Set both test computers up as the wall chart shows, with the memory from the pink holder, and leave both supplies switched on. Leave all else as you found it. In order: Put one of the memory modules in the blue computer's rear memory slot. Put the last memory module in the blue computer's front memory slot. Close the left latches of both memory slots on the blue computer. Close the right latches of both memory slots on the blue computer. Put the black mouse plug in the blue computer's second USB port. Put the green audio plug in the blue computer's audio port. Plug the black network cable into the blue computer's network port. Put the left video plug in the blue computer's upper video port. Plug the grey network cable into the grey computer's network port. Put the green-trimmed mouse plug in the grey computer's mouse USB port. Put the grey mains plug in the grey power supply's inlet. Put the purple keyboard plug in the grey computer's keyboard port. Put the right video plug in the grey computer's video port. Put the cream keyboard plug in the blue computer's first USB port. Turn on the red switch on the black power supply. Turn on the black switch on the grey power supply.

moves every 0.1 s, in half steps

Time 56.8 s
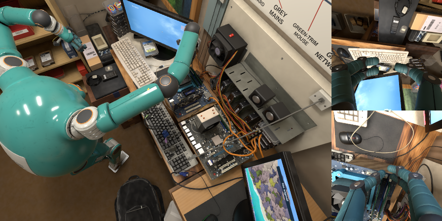C566 R538700412499600500572501570008t500487646i512510647m488515648e511648343 L391690437538589524445500584030t500524630i512477631m488477631e298655440

R501498501497504500500m500494498
R496492511497492500500t500497501m500492497
R496480511500492500500t500499500m500492497
R500468503501498499500t500503499m500494498
R507460486500508500500t500504498m500499500
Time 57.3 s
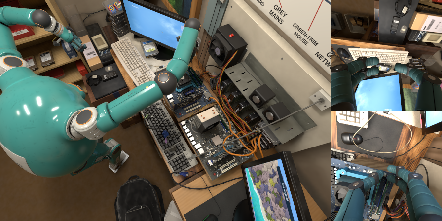C566 R538696413499600499570501572007t500485647i512510647m488508646e509647346 L391690436538589524446500584030t500524630i512477631m488477631e299655440

R518458468500520500500t500504499m500502501
R530470444500534500500t500503499e520478450
R540486422500546500500e529484427
R545494409500552500500e530492420
R548498407499556499500m500501500e524496418
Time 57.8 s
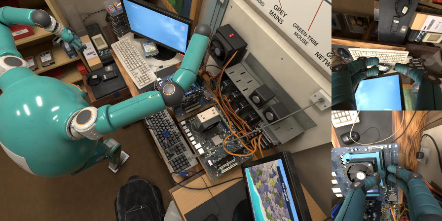C566 R546689397499600499590501544003t500489646i512510647m488509647e514642331 L391690436538589524446500584030t500524630i512477631m488477631e298655440

R550504402497558500500e518496420
R548502407499554501500
R545508415500548500500
R537512430500538500500
R523512453500522500500
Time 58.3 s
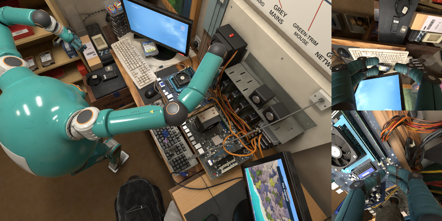C566 R559691373499600499600501498004t500489646i512510647m488510647e518642312 L391690436538589524446500584030t500524630i512477631m488477631e298655440

R513512475500510500500
R505508490499504499500
hold
hold
R500502500
R501512501
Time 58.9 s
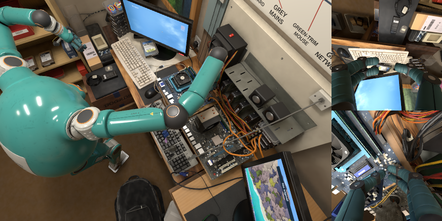C566 R560693369499600499600500493004t500489646i512510647m488510647e518643309 L391690436538589524445500584030t500524630i512477631m488477631e298655440

R501524501
R501530501500498503500
R500530500
R499524501500500500500
R498514504
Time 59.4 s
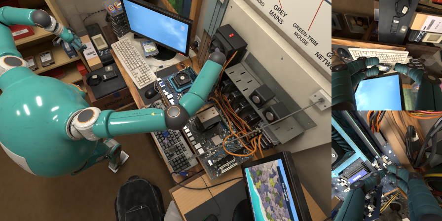C566 R560700370499600499600501493004t500489646i512510647m488510647e518645309 L391690436538589524446500584030t500524630i512477631m488477631e298655440

R495506510
R492500515
R490496516500506500500
R490496519500510500500t500499500 L500500500
R492498518t500498500
